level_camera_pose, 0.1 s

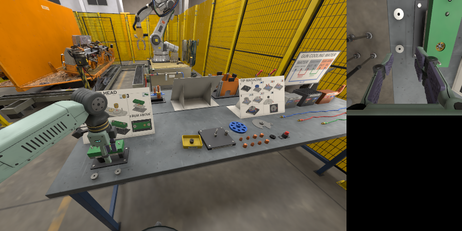R -267 408 305, -7 100 -1, -21 -1 98, 44. Base. Camera 535, 0 57 82, 100 0 0
R433602326493600499479499598044 B500500500

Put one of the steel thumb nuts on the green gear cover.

R436611324500600500478500598044
